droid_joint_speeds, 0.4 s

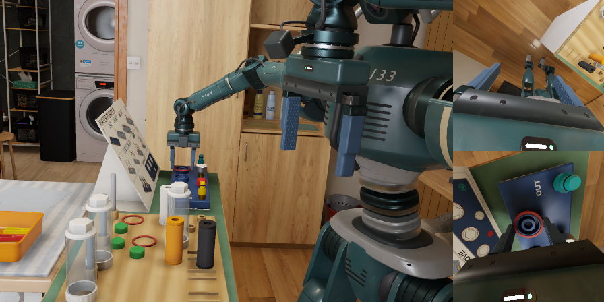R joints 84 97 -123 53 -63 60 -120, 176 -755 57, 0 1 -100, -93 36 0, 58. L joints 139 50 -115 117 123 -90 60, 362 208 375, 0 0 -100, 0 -100 0, 110. Torso joints 480. Base. Camera 713 658 515, -43 -87 -25, -90 43 7

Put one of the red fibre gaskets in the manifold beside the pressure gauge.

[-0.09, -0.17, -0.28, -0.16, 0.41, -0.16, -0.18, 0.55, 0.00, -0.02, 0.00, -0.01, 0.01, 0.00, 0.01, 0.00, -0.001, 0.000, 0.000, 0.000]
